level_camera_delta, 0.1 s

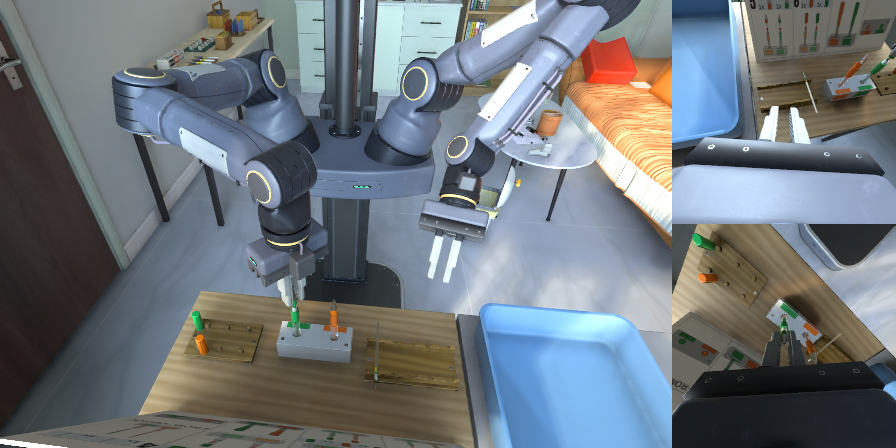R -68 480 421, 0 100 0, 79 0 62, 10. L 181 494 481, -29 64 -71, -93 0 37, 15. Base. Camera 1401, 0 62 78, 100 0 0

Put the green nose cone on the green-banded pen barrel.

R499505500500500500497 L500500500 B500500500
